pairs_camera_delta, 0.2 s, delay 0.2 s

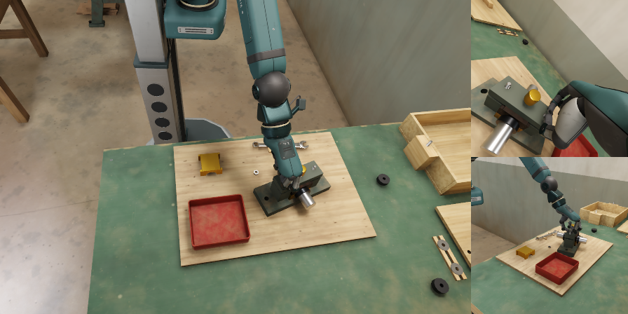R 116 59 729, -6 57 82, 36 78 -51, 1, tips 18 36 105, 19 58 107, 6 45 62. Base. Camera 725, 7 -57 -82

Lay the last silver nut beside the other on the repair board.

position x=+1 y=-9 z=-14 grip=-1 thumb thumb_x=+1 thumb_y=+9 thumb_z=-4 index index_x=+1 index_y=-10 index_z=-5 middle middle_x=+0 middle_y=+0 middle_z=+0 | base forward=+0 left=+0 turn_left=+0.0
